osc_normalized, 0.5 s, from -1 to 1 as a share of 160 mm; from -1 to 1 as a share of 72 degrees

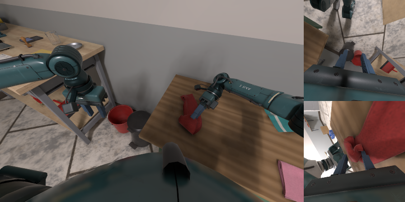R 450 -144 841, -60 50 -62, 48 -40 -78, 42. L 332 253 948, 0 0 -100, -3 100 0, 40. Base. Camera 108 12 1294, 67 10 -73, 15 -99 0

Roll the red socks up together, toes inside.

[-0.059, 0.048, 0.210, -0.266, -0.304, 0.009, 0.23, 0.000, 0.000, 0.000, 0.000, 0.000, 0.000, 0.27, 0.000, 0.000, 0.000]
